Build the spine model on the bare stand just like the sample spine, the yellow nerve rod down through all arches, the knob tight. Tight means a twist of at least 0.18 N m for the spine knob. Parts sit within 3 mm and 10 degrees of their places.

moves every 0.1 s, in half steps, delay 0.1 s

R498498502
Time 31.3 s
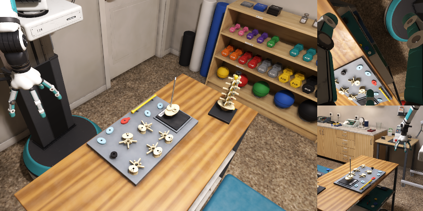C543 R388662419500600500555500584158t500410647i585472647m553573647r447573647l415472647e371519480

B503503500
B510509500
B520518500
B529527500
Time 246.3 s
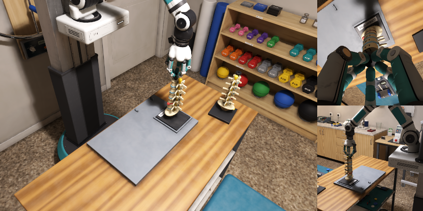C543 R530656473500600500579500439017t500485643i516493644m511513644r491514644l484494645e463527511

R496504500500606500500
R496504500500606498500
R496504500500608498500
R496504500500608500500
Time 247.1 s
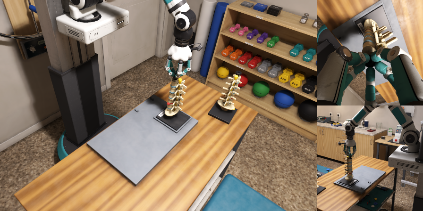C543 R530656473500600500439500421017t500485643i516493644m510513644r491514644l484494645e463527511

R498504500500608500500
R498504500500606500500
R498504498500606500500
R498504498500594500500
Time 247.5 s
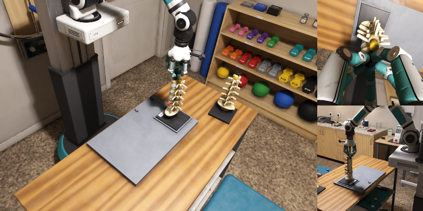C543 R530656473500600500401500487017t500485643i516493644m510513644r491514644l484494645e463527511

R498504498500556500500
hold
hold
R498504498500496500500
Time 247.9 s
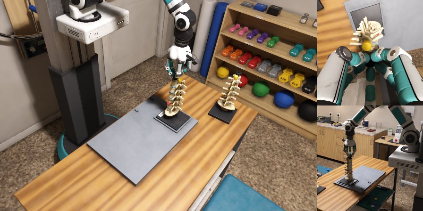C543 R530656473500600500405500531017t500485643i516493644m510513644r491514644l484494645e463527511

R498502498500492500500t500501500i494503497m495494496r503494497l508503496
R498502498500488500500t500496502i500501500m499500500r499500500l500501499
R498502498500480498500t500491503i506499502m504506502r496505502l494499501
R498502500500446498500t500489504i508498503m505507503r495507503l492498502
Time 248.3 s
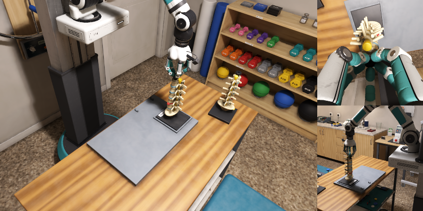C543 R530656473500600500404499527017t500485643i516494644m510513644r490514644l484494645e463527511

R496502500500412500500t500489503m507508502r495508503l492498502
R496500500500396500500t500496501m506507502r497505502
R496498498500392500500i502500500m502503500r499501500
R498498498500392500500t500501500m499500500
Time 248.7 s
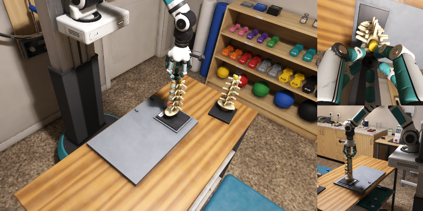C543 R530656473500600500404500474037t500473647i523492647m515521647r485521647l476492646e463527511

R498498500500394500500m499498500
R498498500500394498500
R496498500500394498500
R496498498500394500500l501500500
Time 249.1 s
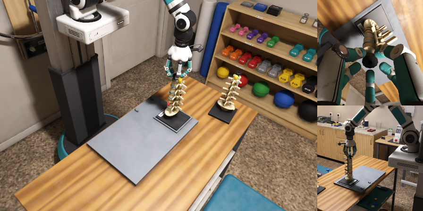C543 R530656473500600500451500413036t500474647i524492646m515521647r485521646l475492646e463527511

R496498498500392500500
R498500498500392500500
R498500500500394500500
R496498500500394502500
